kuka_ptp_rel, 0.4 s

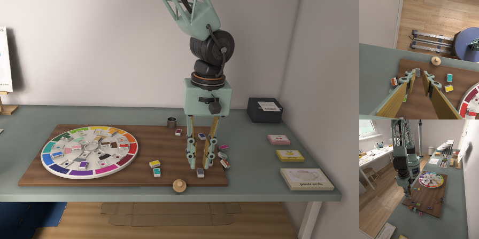R joints 25 37 105 0 38 -67, 703 -318 67, -1 1 -100, -67 74 1, 26. Torso joints 51. Base. Camera 68 -699 566, 72 53 -45, 61 -79 5

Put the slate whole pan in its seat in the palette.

PTP_REL {A1 0.30, A2 0.47, A3 -0.46, A4 0.44, A5 -0.14, A6 -0.68}
